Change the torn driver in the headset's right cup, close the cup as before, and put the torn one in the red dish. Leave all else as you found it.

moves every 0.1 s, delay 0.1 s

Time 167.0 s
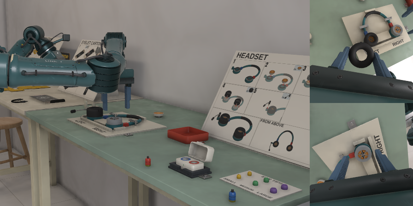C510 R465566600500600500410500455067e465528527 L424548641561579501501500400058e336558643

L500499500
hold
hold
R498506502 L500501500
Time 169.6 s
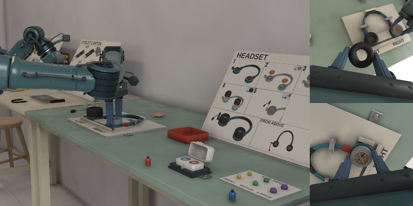C510 R464576602500600501482501402051e465531527 L424548641561579501501500400058e336557643

R500500500499446500500
R500500500499446499500
R500500499499446499500
R500500499498447499500
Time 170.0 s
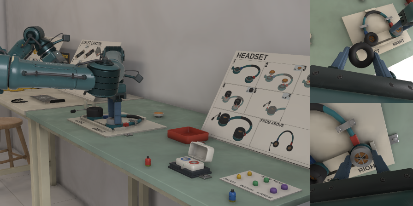C510 R463576602499600501560501420051e465530527 L424548641561579501501500400058e336557643

R500500499498447499500
R500499499499446499500
R500499499499446499500
R500499499499446498500
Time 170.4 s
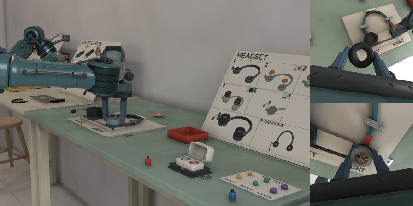C510 R463576602499600501599501488051e465529527 L424548641561579501501500400058e336557643

R500499499499447498500
R501499499499447498500
R501499500500446498500
R501499500500446499500
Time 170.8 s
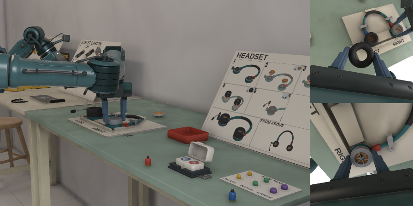C510 R463576602499600500578501563051e465528527 L424548641561579501501500400058e336557643

R501499500500446499500
R501499500500447499500
R501499500500447499500
R501499500500446499500
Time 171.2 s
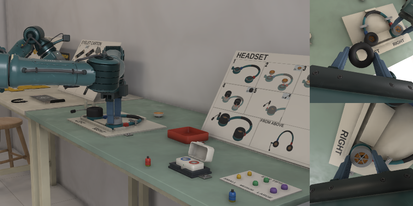C510 R463575602500600500508500600051e465527527 L424548641561579501501500400058e336557643

R501499500500446500500
R501499500500447500500
R501499500500447500500
R501499500500446500500
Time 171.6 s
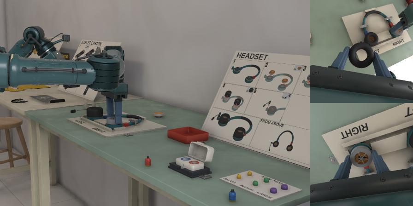C510 R463575602499600500434500575051e465526527 L424548641561579501501500400058e336557643

R501499500500446500500
R501499500500459499500
R501500500500480500500
hold
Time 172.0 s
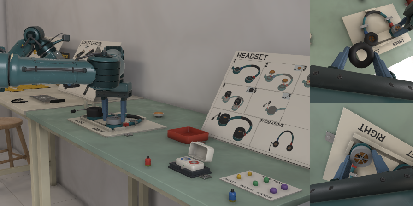C510 R463575602499600500402499517051e466526527 L424548641561579501501500400058e336557643

hold
R500500500500501499510
hold
hold
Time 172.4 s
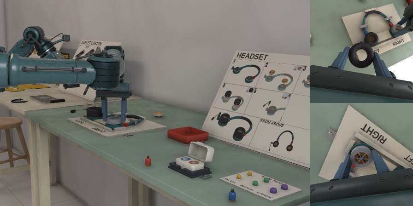C510 R463575602500600500401500516060e466526527 L424548641561579501501500400058e336557643

hold
R500500501500504501500
R500500500500523501500
R500500500500543500500
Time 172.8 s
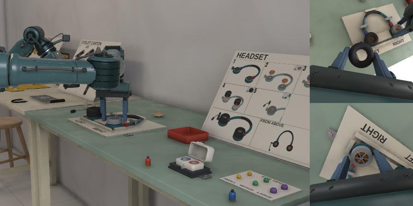C510 R464575602500600500403500523061e465526527 L424548641561579501501500400058e336557643

R500500500500552500500
R500500500500555500500
R500500500500555500500
R500500500501555500500
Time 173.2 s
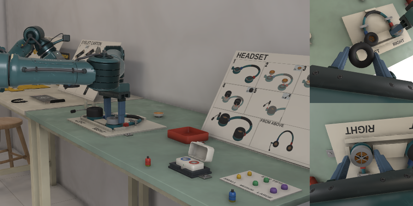C510 R464575602500600500447500585061e465527527 L424548641561579501501500400058e336557643

R500500500501555500500
R500500500500555500500
R499500500500554500500
R500500500501554500500
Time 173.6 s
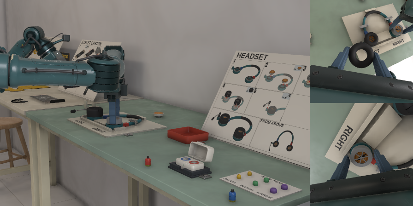C510 R464575602500600500527500596061e465528527 L424548641561579501501500400058e336557643

R500500500501555500500
R500500500500555500500
R500500500500555500500
R500500500500555500500
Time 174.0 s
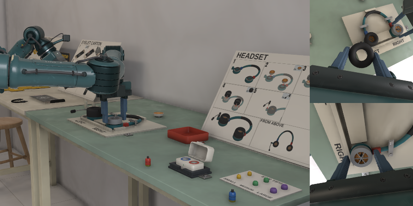C510 R463575602500600500589500545061e465529527 L424548641561579501501500400058e336557643

R500500500500555500500
R500500500501555499500
R500500500501555499500e501498498
R500500500500555500500
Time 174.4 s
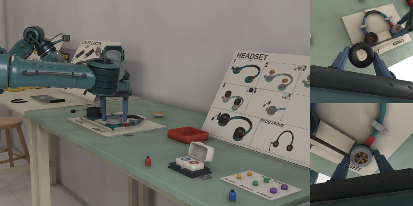C510 R463575602500600500594500465061e465529527 L424548641561579501501500400058e336558643

R500500500500554500500
R500500500501554500500
R500500499501555500500
R500500499500555500500
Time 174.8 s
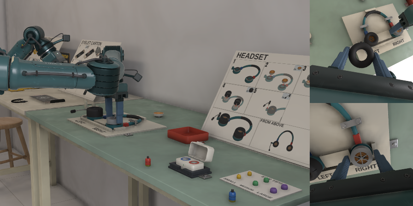C510 R464575602500600500538500407061e465530527 L424548641561579501501500400058e336558643

R500500500500555500500
R500500501501555500500
R500500500501554500500
R500500500500554500500
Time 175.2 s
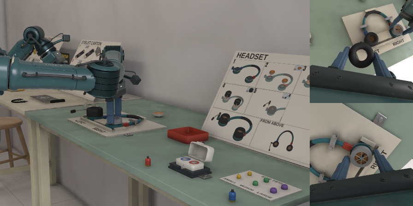C510 R463575602500600500457500410061e465531528 L424548641561579501501500400058e336558643

R500500500500555500500
R500500500500551500500
R500501500500532500500
hold
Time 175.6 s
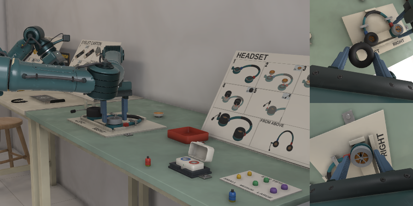C510 R464575602500600500407500464061e465532528 L424548641561579501501500400058e336558643

R499500500500502500500
hold
hold
R501500500500499500486
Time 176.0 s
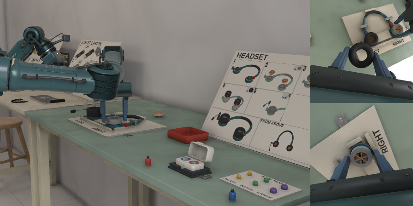C510 R463575602500600500405500468061e465532528 L424548641561579501501500400058e336558643

hold
R500500500
hold
R500500500500497500500
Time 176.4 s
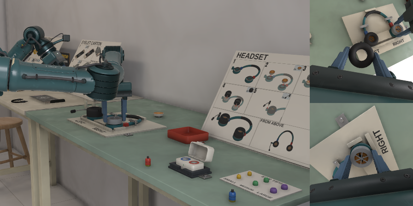C510 R463575602500600500405500468051e465532528 L424548641561579501501500400058e336558643

R500500500500477500495
R500500500500456500500
R500499500500447500500
R500499500499446500500
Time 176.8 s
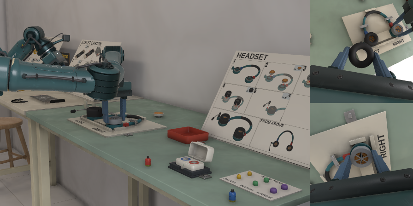C510 R464575602500600500428500430051e465532528 L424548641561579501501500400058e336558643

R500499500499445500500
R500499500499445500500
R500499500499445500500
R500499500499445500500
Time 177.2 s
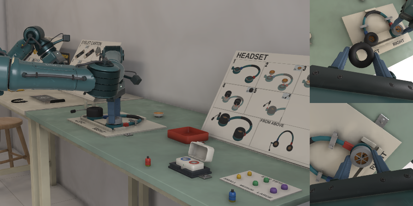C510 R464575602500600501502501400051e465530527 L424548641561579501501500400058e336558643

R500499500499445500500
R500499499499445500500
R500499499498445499500
R500499499498445499500
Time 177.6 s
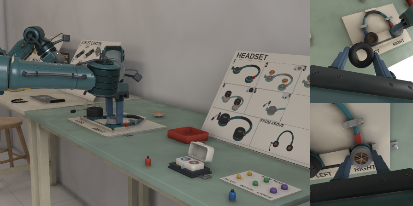C510 R463575602500600501575501434051e465529527 L424548641561579501501500400058e336558643

R500499499499445499500
R500500499499445499500
R500499499499445499500
R500499499499445499500
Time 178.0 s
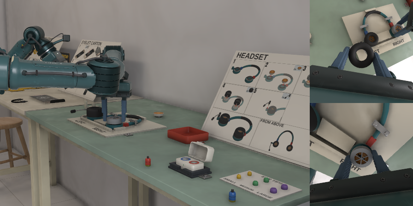C510 R463575602499600500599501511051e465528527 L424548641561579501501500400058e336558643

R500499499499445499500
R501499499499445499500
R501499500500445499500
R501499500500445499500
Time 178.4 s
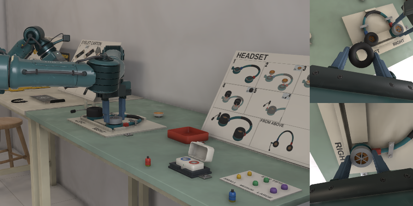C510 R463575602500600500559500581051e465527527 L424548641561579501501500400058e336558643

R501499500500445499500
R501499500500445500500
R501499500499445500500
R501499500499446499500
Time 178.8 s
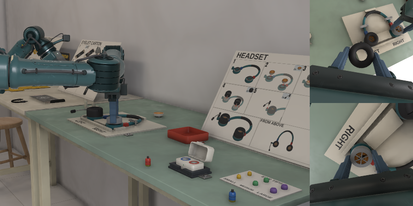C510 R463575602499600500480500598051e465527527 L424548641561579501501500400058e336558643

R501499500500446499500
R501499500499445499500
R501499500499445499500
R501500500499449499500
